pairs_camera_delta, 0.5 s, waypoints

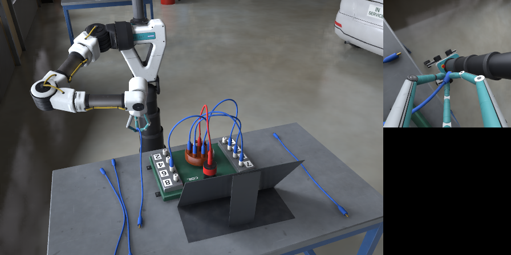R -264 7 1530, -15 58 80, 69 -52 51, 12, tips 0 -11 198, 10 7 198, -12 6 199. Base. Camera 935, -1 -84 -54

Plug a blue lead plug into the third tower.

position x=+134 y=-41 z=-21 rotation rx=-15.6 ry=+6.2 rz=-1.2 grip=+7 thumb thumb_x=-1 thumb_y=+19 thumb_z=-8 index index_x=-26 index_y=-16 index_z=-13 middle middle_x=+30 middle_y=-16 middle_z=-16 | base forward=+0 left=+0 turn_left=+0.0
